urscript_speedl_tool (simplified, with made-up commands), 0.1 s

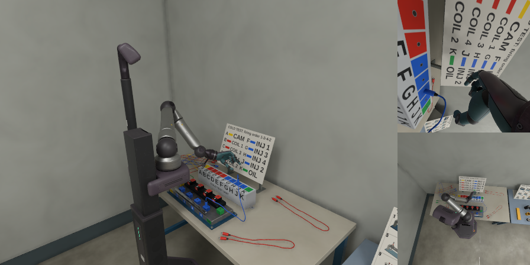R 199 695 1360, 69 42 -59, 66 -6 74, 45, tips 14 6 121, 15 88 122, 7 44 74, -10 40 66, -21 39 60. Base. Camera 903, -1 32 95, 100 4 0

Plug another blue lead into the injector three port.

speedl(in_tool([-0.014, -0.007, -0.003, 0.04, -0.02, -0.02]), a=5)
rq_move(132)
set_thumb([0.000, 0.000, 0.000])
set_index([0.000, 0.000, 0.000])
set_middle([0.000, 0.000, 0.000])
set_ring([0.000, 0.000, 0.000])
set_little([0.000, 0.000, 0.000])
set_base([0.000, 0.000, 0.00])
